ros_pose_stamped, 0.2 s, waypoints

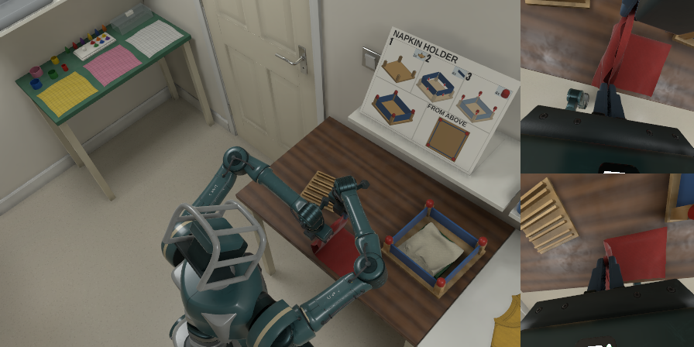R 535 -34 899, 7 9 -99, 3 -100 -9, 8. L 414 -31 898, 22 5 -97, 5 -100 -4, 3. Base. Camera -168 -658 2369, 33 53 -78, 73 -67 -14
right_pose: {position: {x: 0.5347, y: -0.0336, z: 0.8992}, orientation: {x: -0.998, y: -0.015, z: -0.037, w: 0.047}}
right_gripper: {position: 0.0082}
left_pose: {position: {x: 0.4136, y: -0.0310, z: 0.8977}, orientation: {x: -0.993, y: -0.020, z: -0.111, w: 0.023}}
left_gripper: {position: 0.0027}
base: {forward: 0.0000, left: 0.0000, turn_left: 0.000}

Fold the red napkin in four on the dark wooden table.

right_pose: {position: {x: 0.5362, y: -0.0581, z: 0.8961}, orientation: {x: -0.997, y: -0.019, z: -0.037, w: 0.059}}
right_gripper: {position: 0.0041}
left_pose: {position: {x: 0.4142, y: -0.0561, z: 0.8947}, orientation: {x: -0.992, y: -0.019, z: -0.118, w: 0.035}}
left_gripper: {position: 0.0044}
base: {forward: 0.0001, left: 0.0000, turn_left: 0.000}
